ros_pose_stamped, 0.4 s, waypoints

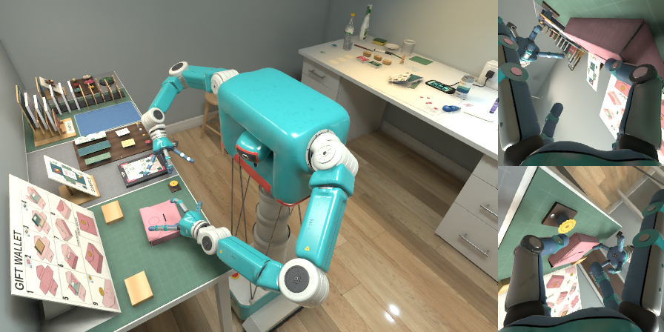R 323 -245 79, 11 75 -65, 9 64 76, 43, tips 0 -29 123, 92 0 112, 0 27 123, -94 0 111. L 401 -28 81, 20 -95 -24, 11 27 -96, 80, tips 0 46 123, 93 0 111, 0 -47 123, -96 0 109. Base. Camera 587 664 881, -43 -62 -66, -82 57 0
right_pose: {position: {x: 0.3233, y: -0.2447, z: 0.0786}, orientation: {x: 0.066, y: 0.905, z: 0.418, w: 0.033}}
right_gripper: {position: 0.0431}
right_thumb: {thumb_x: 0.0000, thumb_y: -0.0292, thumb_z: 0.1231}
right_index: {index_x: 0.0922, index_y: 0.0000, index_z: 0.1121}
right_middle: {middle_x: 0.0000, middle_y: 0.0272, middle_z: 0.1227}
right_ring: {ring_x: -0.0937, ring_y: 0.0000, ring_z: 0.1108}
left_pose: {position: {x: 0.4007, y: -0.0278, z: 0.0814}, orientation: {x: -0.015, y: 0.788, z: -0.605, w: 0.114}}
left_gripper: {position: 0.0796}
left_thumb: {thumb_x: 0.0000, thumb_y: 0.0462, thumb_z: 0.1229}
left_index: {index_x: 0.0933, index_y: 0.0000, index_z: 0.1111}
left_middle: {middle_x: 0.0000, middle_y: -0.0468, middle_z: 0.1232}
left_ring: {ring_x: -0.0961, ring_y: 0.0000, ring_z: 0.1087}
base: {forward: 0.0000, left: 0.0000, turn_left: 0.000}

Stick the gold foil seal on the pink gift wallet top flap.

right_pose: {position: {x: 0.3234, y: -0.2450, z: 0.0747}, orientation: {x: 0.067, y: 0.904, z: 0.422, w: 0.031}}
right_gripper: {position: 0.0292}
right_thumb: {thumb_x: 0.0000, thumb_y: -0.0208, thumb_z: 0.1207}
right_index: {index_x: 0.0944, index_y: 0.0000, index_z: 0.1099}
right_middle: {middle_x: 0.0000, middle_y: 0.0179, middle_z: 0.1202}
right_ring: {ring_x: -0.0946, ring_y: 0.0000, ring_z: 0.1099}
left_pose: {position: {x: 0.4006, y: -0.0271, z: 0.0781}, orientation: {x: -0.016, y: 0.789, z: -0.604, w: 0.113}}
left_gripper: {position: 0.0866}
left_thumb: {thumb_x: 0.0000, thumb_y: 0.0527, thumb_z: 0.1225}
left_index: {index_x: 0.0959, index_y: 0.0000, index_z: 0.1084}
left_middle: {middle_x: 0.0000, middle_y: -0.0468, middle_z: 0.1235}
left_ring: {ring_x: -0.0963, ring_y: 0.0000, ring_z: 0.1087}
